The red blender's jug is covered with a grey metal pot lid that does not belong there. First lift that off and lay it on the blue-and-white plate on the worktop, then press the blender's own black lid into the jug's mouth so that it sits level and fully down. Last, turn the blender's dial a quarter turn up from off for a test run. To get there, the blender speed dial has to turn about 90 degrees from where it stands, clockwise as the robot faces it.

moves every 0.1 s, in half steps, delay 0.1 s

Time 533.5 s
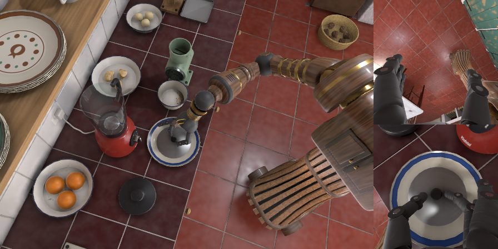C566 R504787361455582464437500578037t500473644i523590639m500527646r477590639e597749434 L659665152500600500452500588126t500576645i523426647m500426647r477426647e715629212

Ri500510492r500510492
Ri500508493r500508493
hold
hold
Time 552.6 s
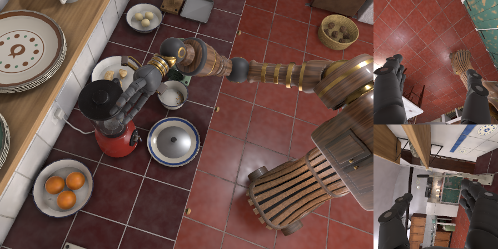C566 R466674337443499418482598511103t500440645i523559647m500561647r477559647e560728409 L658665152500600500452500588126t500576645i523426647m500426647r477426647e715629213

R513510486466502491500t500501500i500498500m500497500r500498500
R514512487465502489500t500504500i500498500r500497500
R516514491467502488500t500510501i500495501m500496501r500494501
R517516495465500489500t500501500i500499500m500499500r500499500 L503498501
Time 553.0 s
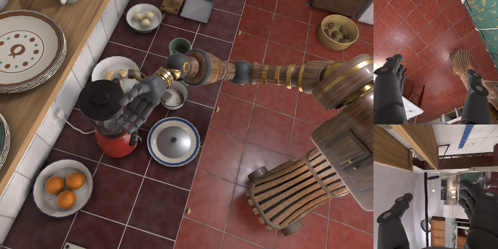C566 R469676335441482421491598485098t500442645i523557647m500558647r477557647e565735412 L658665152500600500452500588126t500576645i523426647m500426647r477426647e715629212

R517518495465500489500t500505500i500496500m500496500r500497500
R514522492467502488500t500498500i500499500m500499500r500500499
R512526493467502488500t500499500r500499500
R514528496464500487500t500507500i500496500m500497500r500495500
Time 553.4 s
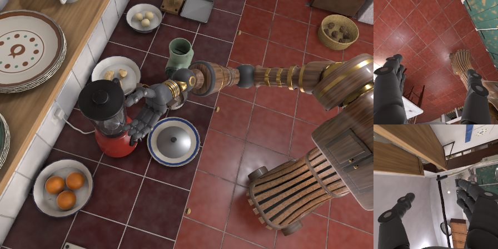C566 R472680334438468429499591459092t500445645i523554647m500555647r477554646e571742413 L659665152500600500452500588126t500576645i523426647m500426647r477426647e715629212

R515530500464500487500t500499500i500501500m500501500r500499501
R515530504467502488500t500505500i500497500m500498500r500496500
R514530507467504488500t500500499m500498500r500499500
R511532510466504486500t500502500i500498500m500499500r500498500
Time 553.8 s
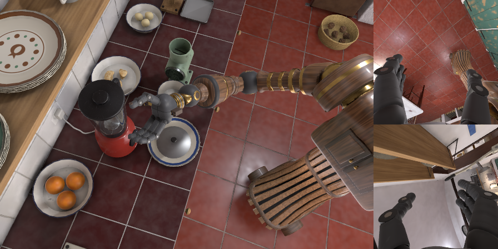C566 R475686334434457438506579439090t500447646i523553647m500554647r477552647e577750411 L659665152500600500452500588126t500576645i523426647m500426647r477426647e715629212

R509536511466502486500t500509500i500495500m500495500r500495500
R508536509466502486500t500499500i500501500m500501500r500499500
R507536512466504486500t500504500i500497500m500498500r500497500
R506536513466504486500t500498500i500499500m500498500r500501500
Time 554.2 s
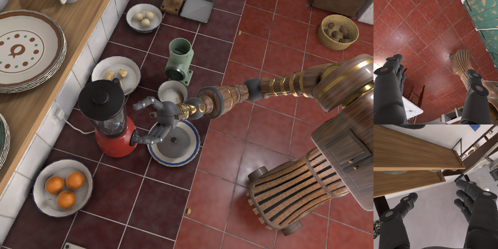C566 R477694337427449454512557418083t500451645i523550647m500552647r477548647e584758407 L658665152500600500452500588126t500576645i523426647m500426647r477426647e715629212

R506538513468504486500t500501500i500497500m500497500r500499500
R507538512468504486500m500496500 L503500501
R509538516466504486500t500502500i500497500m500496500r500498500
R507538517466504486500t500499500i500501500m500501500r500500499 L503498501
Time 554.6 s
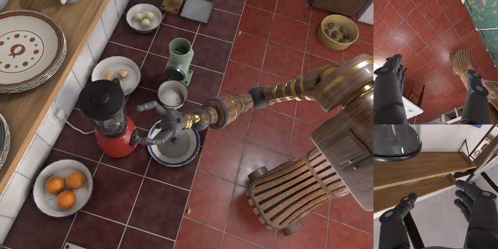C566 R478703340421448469515532407080t500451645i523547647m500549647r477547647e591764402 L659665152500600500452500587126t500576645i523426647m500426647r477426647e716629213

R501542517468504486500t500506500i500497500m500498500r500496500 L498498501
R498544516468504486500t500501500m500498500r500498500 L496500500
R500546515466504486500t500503499i500496499m500496499r500497500 L496500500
R502544514466504486500m500496499
